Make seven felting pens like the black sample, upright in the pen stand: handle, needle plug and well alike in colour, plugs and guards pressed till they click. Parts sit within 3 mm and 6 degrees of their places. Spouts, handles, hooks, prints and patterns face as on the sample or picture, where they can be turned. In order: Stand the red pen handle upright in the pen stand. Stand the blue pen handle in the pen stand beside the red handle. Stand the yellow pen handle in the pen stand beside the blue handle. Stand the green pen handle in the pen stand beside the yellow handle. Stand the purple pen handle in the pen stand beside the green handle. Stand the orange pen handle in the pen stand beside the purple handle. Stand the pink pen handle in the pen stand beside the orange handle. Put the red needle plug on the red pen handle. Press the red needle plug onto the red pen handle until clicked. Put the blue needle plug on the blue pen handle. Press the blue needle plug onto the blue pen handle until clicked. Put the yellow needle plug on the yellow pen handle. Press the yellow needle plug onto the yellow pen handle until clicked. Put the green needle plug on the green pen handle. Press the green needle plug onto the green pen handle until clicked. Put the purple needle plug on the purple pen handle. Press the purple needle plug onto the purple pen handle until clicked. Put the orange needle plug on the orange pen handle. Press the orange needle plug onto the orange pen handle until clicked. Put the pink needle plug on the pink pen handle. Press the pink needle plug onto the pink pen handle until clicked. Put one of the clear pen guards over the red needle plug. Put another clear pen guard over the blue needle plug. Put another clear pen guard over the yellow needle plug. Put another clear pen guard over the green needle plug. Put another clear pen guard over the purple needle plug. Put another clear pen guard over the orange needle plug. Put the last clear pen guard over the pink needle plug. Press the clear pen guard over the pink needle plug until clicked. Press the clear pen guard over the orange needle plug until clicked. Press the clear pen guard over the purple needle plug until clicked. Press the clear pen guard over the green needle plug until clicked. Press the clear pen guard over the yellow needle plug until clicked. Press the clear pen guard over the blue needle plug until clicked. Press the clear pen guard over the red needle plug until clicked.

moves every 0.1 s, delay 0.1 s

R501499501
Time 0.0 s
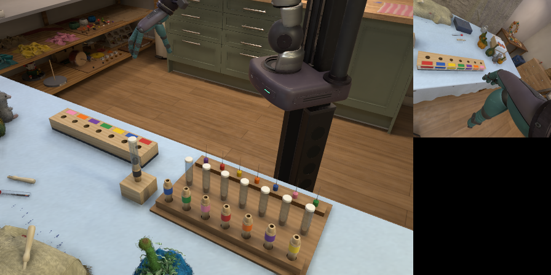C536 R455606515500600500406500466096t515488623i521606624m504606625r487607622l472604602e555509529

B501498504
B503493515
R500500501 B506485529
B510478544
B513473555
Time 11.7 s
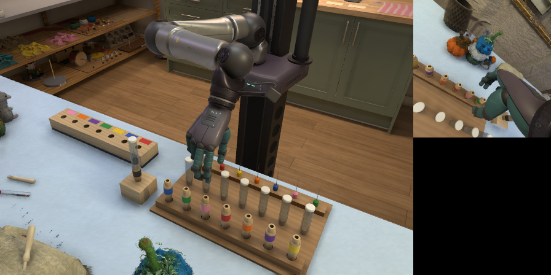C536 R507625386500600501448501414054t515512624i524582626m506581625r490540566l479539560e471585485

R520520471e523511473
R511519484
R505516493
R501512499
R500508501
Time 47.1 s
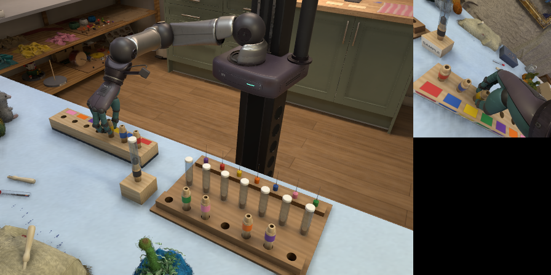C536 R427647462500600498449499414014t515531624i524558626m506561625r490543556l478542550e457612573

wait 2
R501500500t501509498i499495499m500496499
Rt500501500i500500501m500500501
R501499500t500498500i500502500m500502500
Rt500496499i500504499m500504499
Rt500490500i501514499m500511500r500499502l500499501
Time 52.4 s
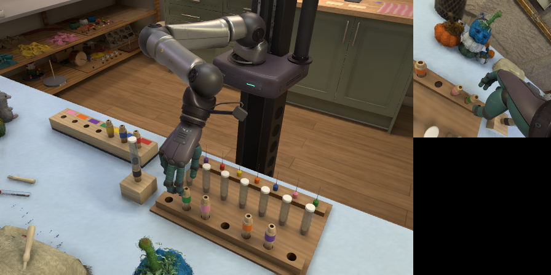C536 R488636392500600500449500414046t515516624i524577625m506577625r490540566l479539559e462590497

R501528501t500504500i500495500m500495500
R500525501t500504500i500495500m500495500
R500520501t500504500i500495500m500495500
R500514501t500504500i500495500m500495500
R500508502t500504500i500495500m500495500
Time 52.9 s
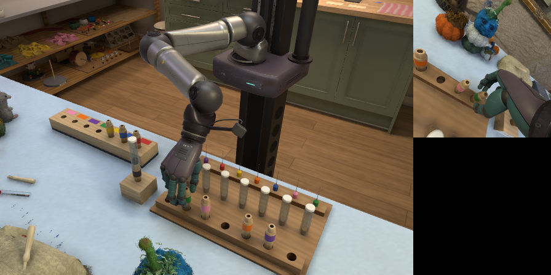C536 R488647392500600500449500414032t515522624i524569626m506569625r490540566l479539559e462596497

Rt500505500i500494500m500495500
Rt500505500i500494500m500495500
R500499501t500505500i500494500m500495500
Rt500505500i500494500m500495500
R500498501t500505500i500494500m500495500
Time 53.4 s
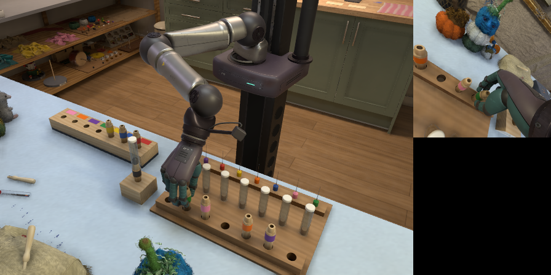C536 R488648392500600500449500414018t516528625i524560626m506561626r490540566l479539559e462597497

R500495501t500501500i500498500m500499500
R500491501t500508497i499497498m500497498r500500499
R500483501t501515495i498495497m500494496r500500497l500500497
R500475502t501519494i498492497m500492496
R499465503t501517495r500500497l501500497e500485501
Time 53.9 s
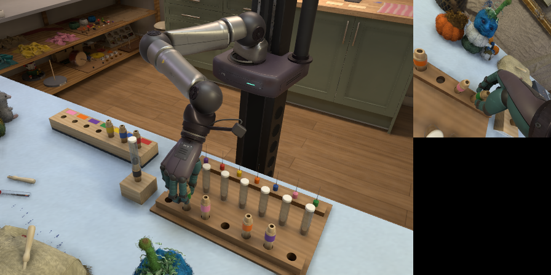C536 R488644392500600500449500414015t516530624i524559625m507561625r490540564l479539557e462594497

R497458505r500500497l501501498e500484501
R492449510r500500497l501501498e497480508
R485443517r500500497l500500498e494476515
R475446528r500500497l500500498e489476527
R467453537t501514496i499493498m499493497l500500498e485481538
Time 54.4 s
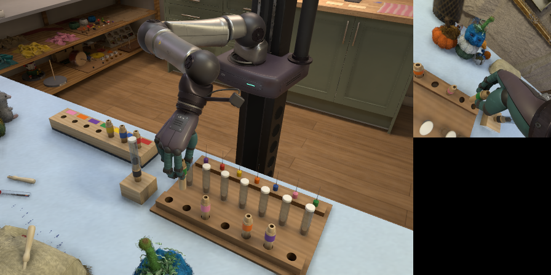C536 R484624396500600500449500414015t515530624i524558625m507561625r491540559l479540554e460585502

R460465544t501511497i499495498m499494498r500501498l500501498e483488545
R456475548e482495552
R454486551r499501498l500501499e483502556
R453493553r499501499l500501499e485507558
R452499553e488511559
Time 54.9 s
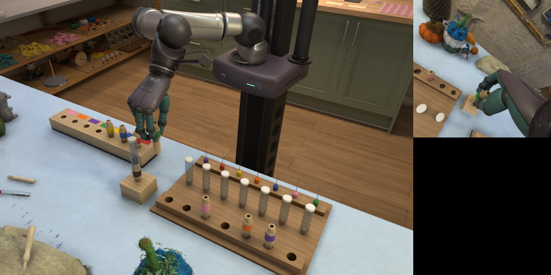C536 R466614415500600500449500414015t515530624i524559625m506561625r490541557l478541552e452583523

R452502553e491514559
R452504553r500502499e495513556
R452505553e498514556
R453505552e501514555
R453504552e504515552
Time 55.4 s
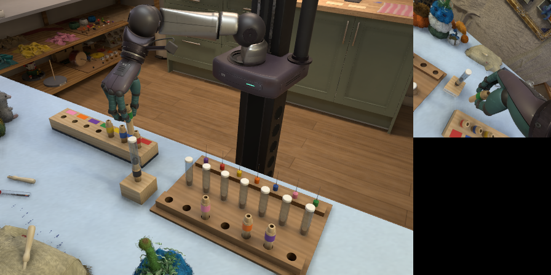C536 R446616437500600500449500414015t515530624i524559625m506561625r490543556l478542551e450589547

R453506552e506517550
R453508552e508517547
R453510551e509518543
R454516550
R457523547499500501500e512524536
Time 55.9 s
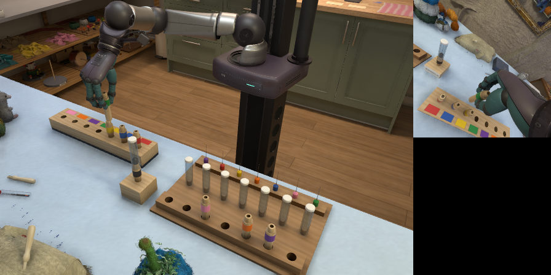C536 R426620457500600499449500414015t516530624i524559625m506561625r490543556l478542551e453596566

R463530542e512527531
R473534531e510527522
R484534519e508523515
R493527509e505518507
R498520504
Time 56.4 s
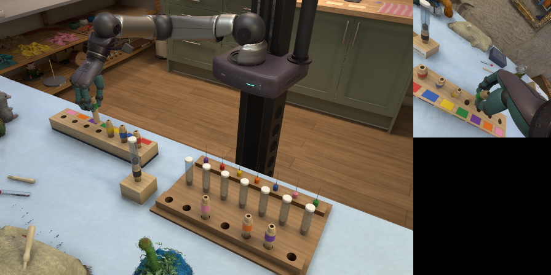C536 R415632469499600499449498414015t516530624i524559625m506561625r490543556l478542551e457606575

R501513501
R501508500
R501504500
R501502500
hold
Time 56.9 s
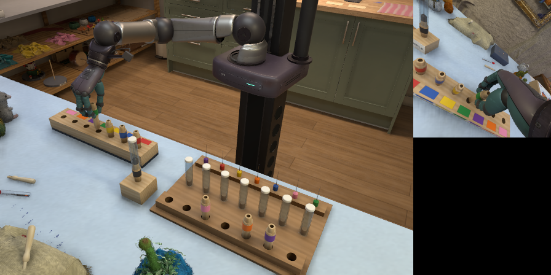C536 R414636470499600499449499414015t516530624i524559625m506561625r490543556l478542551e458608575

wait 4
R502499500
R503499500
hold
hold
hold
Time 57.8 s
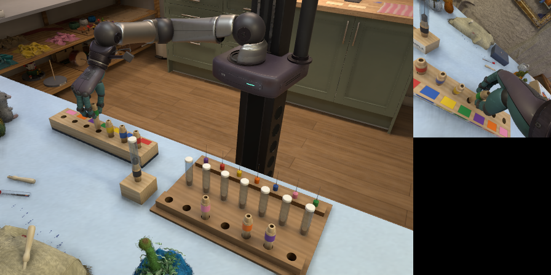C536 R415637470499600499449498414015t516530624i524559625m506561625r490543556l478542551e458608575

R502502500
R502504499
R502506500
R501506500
R501506500501500501500
R501506500
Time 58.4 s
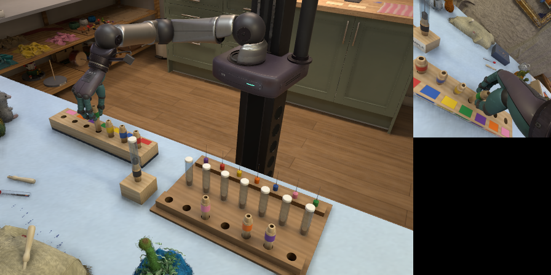C536 R415639469499600499449499414015t516530624i524559625m506561625r490543556l478542551e458609576

R502505500
R502504500500500500500
hold
hold
hold
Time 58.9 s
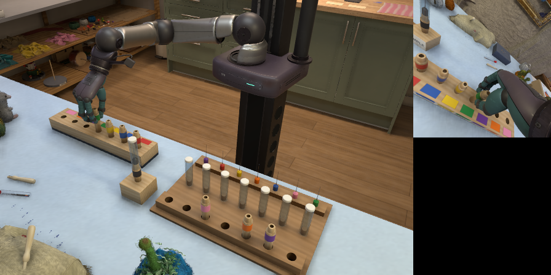C536 R415641469499600499449499414015t515530624i524559625m506561625r490543556l478542551e458609576

hold
R501505501
R501510500e502509501
R501514500e502511500
R501514500
R501512500
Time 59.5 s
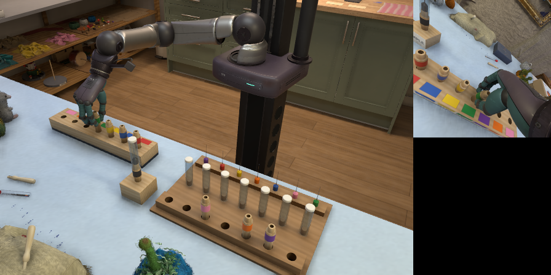C536 R415644469499600499449499414015t515530624i524559625m506561625r490543556l478542551e458611576

R501508501
hold
R502502500
hold
hold
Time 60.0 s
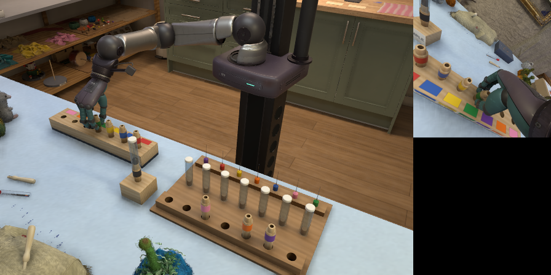C536 R415647469499600499449499414015t515530624i524559625m506561625r490543556l478542551e459613576

Rt500513496m500492496
Rt500515496i499494498
R501500501t500507498i499497499m500496498
R501499501t501500500i500501500m500500501
Rt500498500i500502500m500502500
R501499500t500496500i500504500m500504500
Rt500490500i500513500m500512500r500499502l500499501
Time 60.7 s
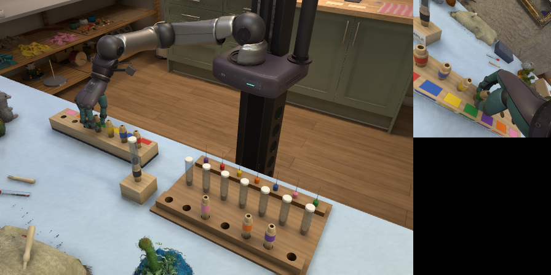C536 R415647469499600499449499414020t516527624i524561625m506563625r490543556l478542551e459613576

R501498500t500482500i500521500m500520500r500497503l500499503
R502494500t500487500m500516500r500499505l500499503
R502487500r500499503l501498506
R503475499r500500502l500500503e497489498
R504461497r500500502l500500503e495482496
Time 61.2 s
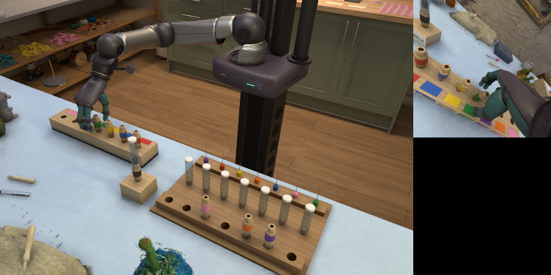C536 R415644469499600499449499414055t515512624i524582625m506582625r490541561l478539557e458611576

R509448493r500500502l500500502e493475493
R514440489r500500502l501499503e491468488
R523439481r500500502e490464483
R532444474r500500502e489463477
R540454466r500500502e490465472
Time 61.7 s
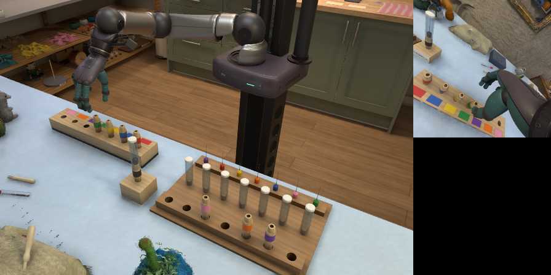C536 R421621464499600499449499414055t515512624i524582625m506582625r490541564l479539560e455598570

R546465461e491470469
R551478457e491477464
R553488455e492481461
R555496453r500499501e493484457
R555502453e494489454
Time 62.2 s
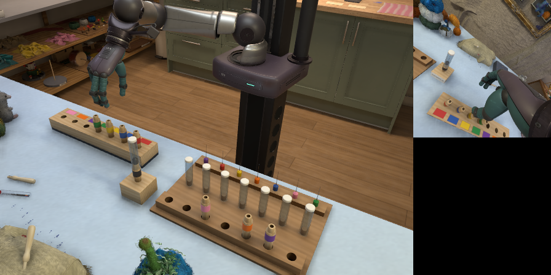C536 R441612446499600500449499414055t515512624i524582625m506582625r490541566l479539560e451588556

R555505453e496490451
R555506454e498491449
R554507454e501489447
R554507454500500499500e504490444
R554507454e507492442
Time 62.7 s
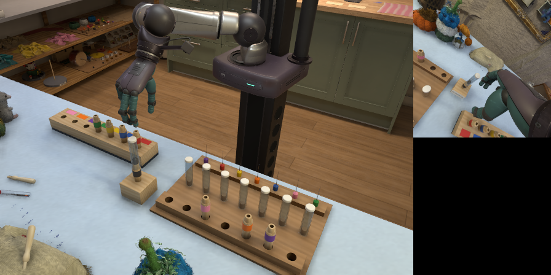C536 R463615427499600500449499414055t515512624i524582625m506582625r490540566l479539560e451584535

R554507454e510495441
R555507454e514495440
R555508454e518495439
R554507454e522494440
R554507454e526497440
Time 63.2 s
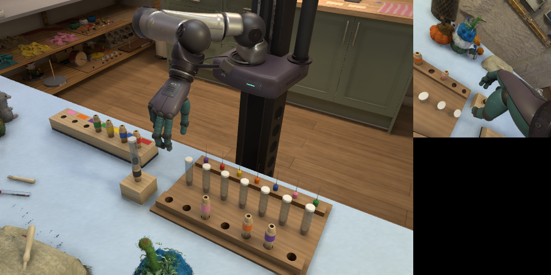C536 R486618407500600500449500414055t515512624i524582625m506582625r490540566l479539560e457581510

R554507454e530498441
R554507454e533500443
R554507455e537501444
R554507455e541502446
R554508455e545503448
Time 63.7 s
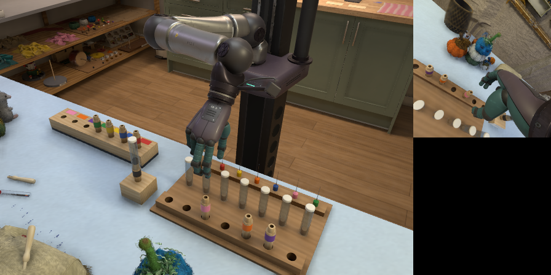C536 R508621388500600500449500414055t515512624i524582625m506582625r490540566l479539560e471581486

R553509455e548504451
R552510456e551505454
R551512457e553507458
R545514462e549510465
R535517471
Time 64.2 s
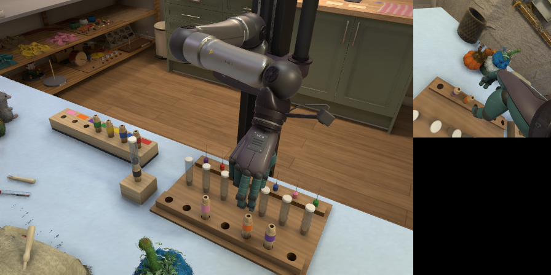C536 R529626369500600500449500414055t515512624i524582625m506582625r490540566l479539560e491583468

R522518482
R511516491
R504513498
R501510501
R500506502
